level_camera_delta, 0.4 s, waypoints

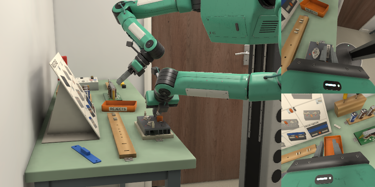R -95 253 1463, -74 67 1, 1 -1 100, 30. L 60 325 1210, -12 66 74, 99 -1 17, 11. Base. Camera 388, 0 21 98, 100 1 0

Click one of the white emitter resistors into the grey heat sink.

R500500500500500500500 L500508500500500500489 B500500500
